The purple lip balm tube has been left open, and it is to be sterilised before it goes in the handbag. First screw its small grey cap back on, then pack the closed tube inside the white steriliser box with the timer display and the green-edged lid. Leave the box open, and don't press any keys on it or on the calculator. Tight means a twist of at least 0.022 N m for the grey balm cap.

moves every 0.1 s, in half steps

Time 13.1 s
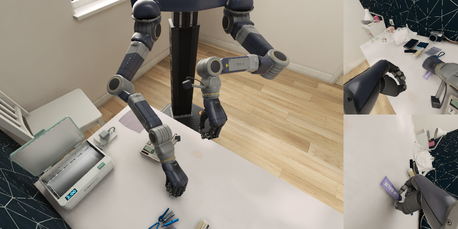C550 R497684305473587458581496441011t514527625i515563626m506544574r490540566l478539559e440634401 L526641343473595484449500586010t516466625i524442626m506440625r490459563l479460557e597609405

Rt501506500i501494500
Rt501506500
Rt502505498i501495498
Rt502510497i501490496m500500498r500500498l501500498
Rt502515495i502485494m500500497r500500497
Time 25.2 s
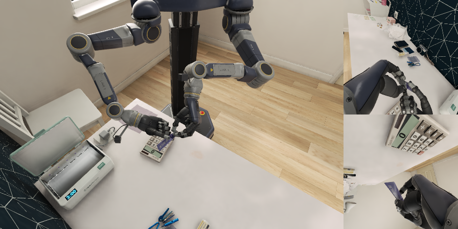C550 R494648343578478441550578537003t515532624i517556625m507544566r490540560l479540553e405597421 L501641345434565462442488580009t515466624i523443625m506441625r490458560l478460554e590623407

Rm500500497r500501497l500501498 L500500504437562464500t500493499
L501498503437564464500t500492498i499503499m500504498r500500499l500499499e572490524
L503498503436564466500m500505498r499500498
Rm500501498r500501499l500501499 L504498501436562466500l500499498e561490527
L502498501436562466500r500499498
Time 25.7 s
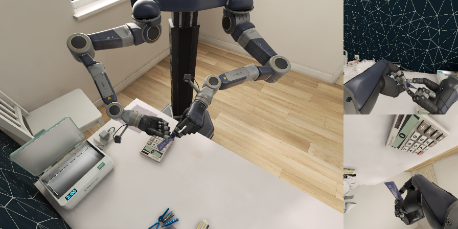C550 R494648343578478441550578537003t516532624i517556625m507544563r490541557l478541551e405597421 L501641346434565462503553585009t515466625i523443625m506441625r490458558l478459553e608621413

L502498501436562466500
Rr500501499 L504498501436562466500
L504498500437562464500
L504498500437562464500
L504498500436562466500
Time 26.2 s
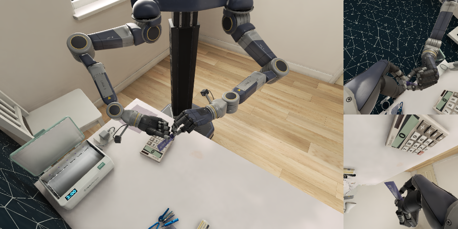C550 R494648343578478441550578537003t516532624i517556625m507545562r490542556l478542551e405597421 L501641346434565462562575522009t515466625i523443625m506441625r490457557l478459552e612628419

L503498497438562466500
L503498497438564465500
L503496499437564464500
L501494498436562466500
L501494498437562464500
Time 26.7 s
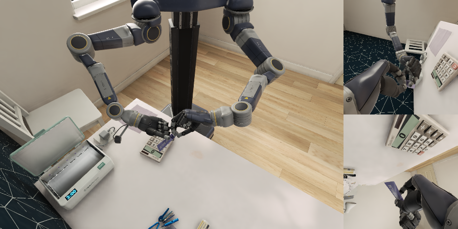C550 R494648343578478441550578537003t516532624i517556625m507545562r490543556l478542551e405597421 L501642346434565462571538441009t515466625i523443625m506441625r490457557l478459552e600621409

L500494500437562464500
L500494500437562464500
L500494500437562464500
L500494500437562464500
L500494500437560464500
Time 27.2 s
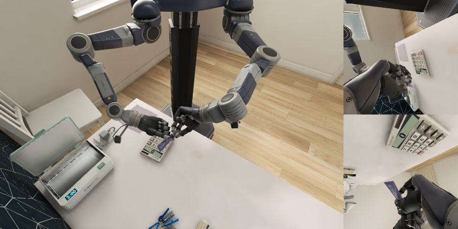C550 R494648343578478441550578536003t516532624i517556625m507545562r490543556l478542551e405597421 L501641345433565463524471407009t515466625i523443625m506441625r490457557l478459552e585603401

L499496502437560464500
L501496503437562464500t498492498i500503499
L501496503437562464500
L499496502440558465500
L501496503444552467500
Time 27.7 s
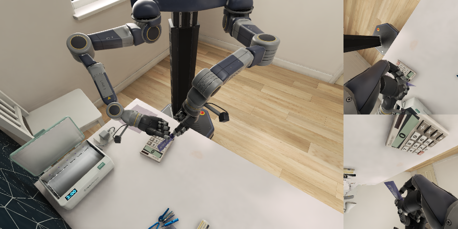C550 R494648343578478441550578536003t516532624i517556625m507545562r490543556l478542551e404597421 L501641345434565463459427445009t515466625i524443625m506441625r490457557l478459552e580590400

L501496503449548471500
L501498503454544475500
L501498503460540477500
L500498504465534481500
L500498504479520488500t497494498
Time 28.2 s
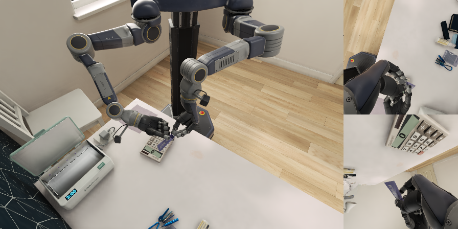C550 R494648343578478441550578536003t515533624i517556626m507545562r490543556l478542551e404597421 L501641345434565462431427495008t516465625i524442626m506442625r490457557l478459552e581582401

Lt497495499m500503499r500501501l501500501
Lt497495498l501501501
Lt497494498
L501498503498502499500t497491497i499506498m501504498
L501498503488512493500r499499499l500499499
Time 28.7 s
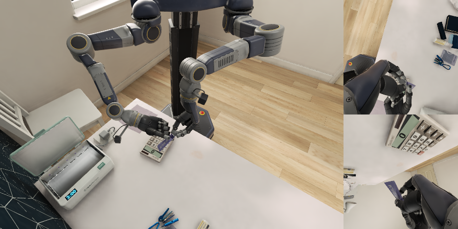C550 R494648343577478441550578536003t515532624i517556626m507545562r490543556l478542551e404597421 L501641345434565463430429499008t516465625i524442626m506442625r490458558l479460553e581581401

L501498503475524487500t497491497r499499498
L503498503468532482500m500504498l500499498
Rt503517495 L503498503465534481500
L502496501468530484500t496491497r500499499
L501498503475524487500
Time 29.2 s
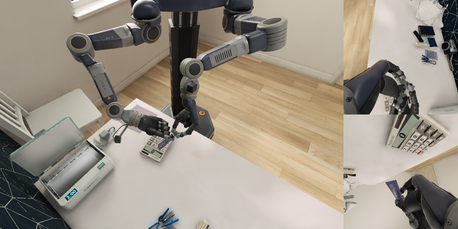C550 R494648343577478441550578536003t515533624i517556626m507545562r490543556l478542551e404597421 L501641345434565463425446538008t516465624i525441626m506442625r490457556l478458551e583577402

L501498503486514493500t496493498m500503499
L501498503494504498500t496492498i498508498
hold
Li498508497
Lt497493498i499506498m500502499
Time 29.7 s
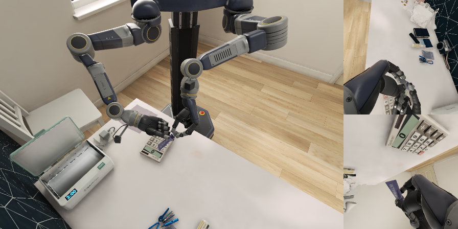C550 R494648343577478441550578536003t515533624i517556626m507545562r490543556l478542551e404597421 L501641345434565462425449543008t516465625i524441626m506442625r490457556l478458551e584576403

Lt499498499i500502499m500501499
Lt500501500i500499500m500499500
Rt504516494i502483493 Lt500502500i500498500m500498500
Lt500503500i499497500m500496501
Lt500504500i500496500m500495500
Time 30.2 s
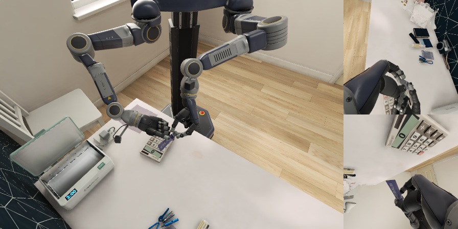C550 R494648343578478441550578537003t517533624i516556626m507545562r490543556l478542551e405597421 L501641345434565462425449543014t516468625i524438626m506440625r490457556l478458551e584576403

Lt499511499i500489499m500488500r500502503l500501501
Lt499515499i500485499m500484500r500501503l501502505
L501498503t499512500i499488500r500502507l500501504
Li499494500r500500504l500501503
Rt501516495 Lr500500504l500500502
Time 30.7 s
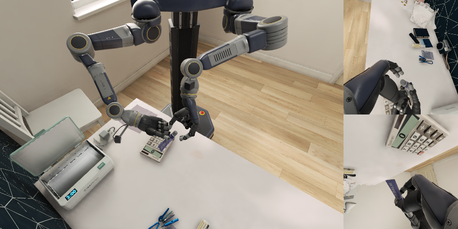C550 R494648343578478441550578537003t518533624i516556626m507545562r490543556l478542551e405597421 L501641345434565462425449543045t515483625i524423626m506423625r490459562l478460556e584576403

Lr500500502
Lr500500502l501500502
Lr500500502
Ll500500502
Lr500501501
Rt500517494 L503498503r500501501
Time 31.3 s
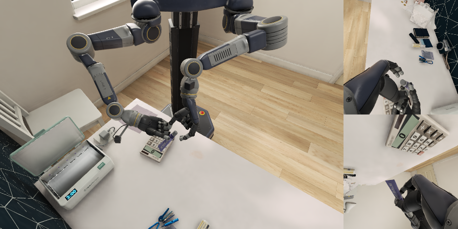C550 R494648343578478441550578537003t517533624i516556626m507545562r490543556l478542551e405597421 L501641345434565462425449543045t515483625i523423625m506423625r490459566l478460559e584576403

L509492505
L516486510l501501501
L521484512
R499498502501502498500 L525484513
R489496502505512491500 L529482515
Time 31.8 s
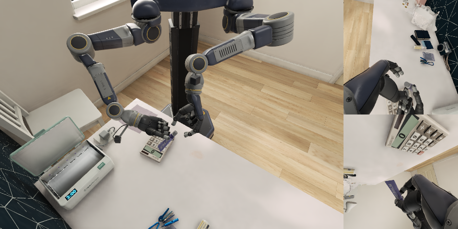C550 R493648343576477439552577536003t516533624i516556626m507545562r490543556l478542551e404597421 L506638348434565462425449543045t515483625i523423625m506423625r490460566l479461560e588573404

R478494502512522485500 L529482519
R471494504515526482500 L531482520
R469494503518528481500 L535482521
R467494503518528481500 L539484521e539496515
R465496502516526480500 L541486522e545512512
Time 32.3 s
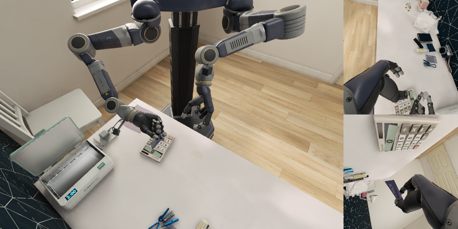C550 R483647343554477419573561531003t516533624i516556626m507545562r490543556l478542551e399603432 L515633353434565462425449543045t515483625i523423625m506423625r490460566l479461560e597570408

R464496500516526480500 L537488520e542510513
R462496499515528482500 L534488517
R460496500515528482500 L531490515
R459496502516526480500t500516495i503483493 L528492517
R460496500518526481500 L524494515
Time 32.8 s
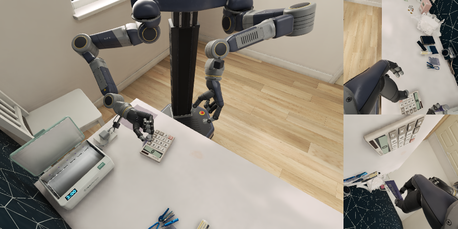C550 R471646342527483405589542518003t516533624i516556626m507545562r490543556l478542551e397609444 L523631357434565462425449543045t515483625i523423625m506423625r490460566l479461560e607569413

R456498497517528483500 L523496513e524512509
R456498499515528482500 L522496510e523520506
R456498499516526480500 L520496509e521518506
R456498499516526480500 L516494510e517508506
R454500498515528482500 L514496509
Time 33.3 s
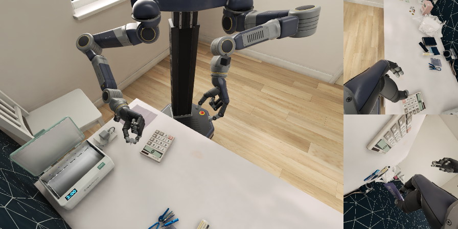C550 R457647340500496400597524499003t515532624i517556625m507545562r490543556l478542551e397614454 L528630360434565462425449543045t515483625i523423625m506423625r490460566l479461560e613572415

R452500497515528482500
R453500495516526480500
R453500495518526481500 L501500503
R453500495517528483500
R454502498515528482500
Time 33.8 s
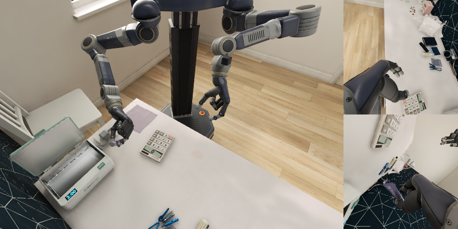C550 R443648339475514404597508476003t515532624i517556625m507545562r490543556l478542551e398619461 L529630360434565462425449543045t515483625i523423625m506423625r490460566l479461560e614572416

R454502498516526480500t503517494 L503498503
R453502495516526480500
R453502494517528483500
R455504494517528483500e518544502
R455504494515528482500
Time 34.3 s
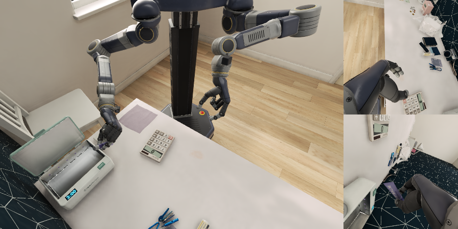C550 R429651337456535417588497452003t515532624i517556625m507545562r490543556l478542551e401627464 L529630360434565462425449543045t515483625i523423625m506423625r490460566l479461560e614572416

R455504494515528482500
R457504495516526480500
R459506496516526480500
R459506496517528483500
R462508494517528483500
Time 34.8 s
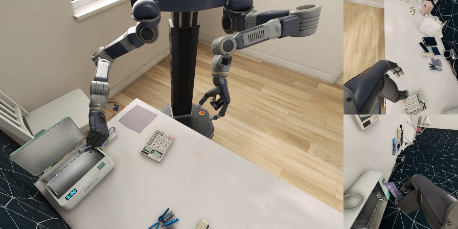C550 R416654336445556438571492430003t515532624i517556625m507545562r490543556l478542551e405635460 L529629360434565462425449543045t515483625i523423625m506423625r490460566l479461560e614572416

R463508495515528482500
R464508493515528482500
R466508494516526480500
R470508495517526483500
R472510496517528483500
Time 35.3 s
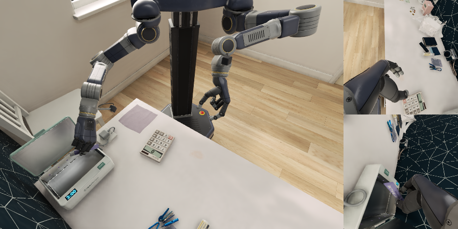C550 R406658335444574463549493413003t515532624i517556625m507545562r490543556l478542551e406635451 L529630360434565462425449543045t515483625i523423625m506423625r490460566l479461560e614572416

R474512495515528482500
R474512495515526482500
R476514495515524482500
R480516497514522486500
R484524498507514492500e501494481
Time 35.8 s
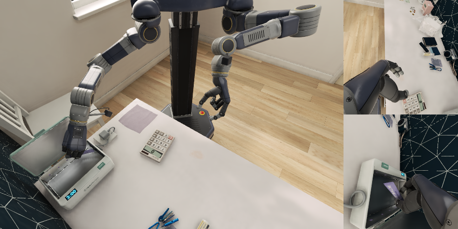C550 R400663334451586486527500404003t515532624i517556625m507545562r490543556l478542551e406633442 L529630360434565462425449543045t515483625i523423625m506423625r490460566l479461560e614572416

R487528500
R493520502500500500500
hold
hold
hold
hold
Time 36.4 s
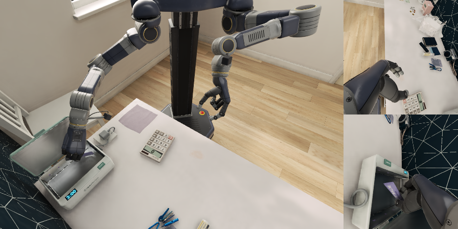C550 R398667334452586487527500404003t515532624i517556625m507545562r490543556l478542551e406633442 L529630360434565462425449543045t515483625i523423625m506423625r490460566l479461560e614572416

R501520503
R500542500
R498546499500498500500
R502540501
R501532503
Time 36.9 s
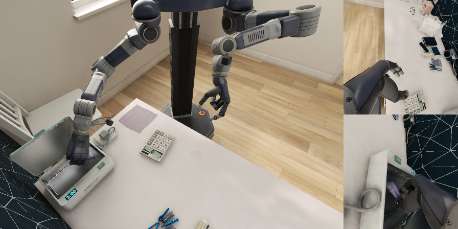C550 R398678334452587486528500404003t515532624i517556625m507545562r490543556l478542551e409637442 L529630360434565462425449543045t515483625i523423625m506423625r490460566l479461560e614572416

R501526503
R501520503
R501516503
Rt503517495i502484494
R502500501
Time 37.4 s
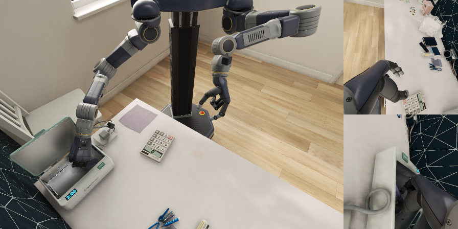C550 R398682334452587486528500404003t515532624i516556626m507545562r490543556l478542551e410640443 L529630360434565462425449543045t515483625i523423625m506423625r490460566l479461560e614572416

hold
hold
Rt503513496i502488496
Rt501505499i501496499
Rt500499500i500501500
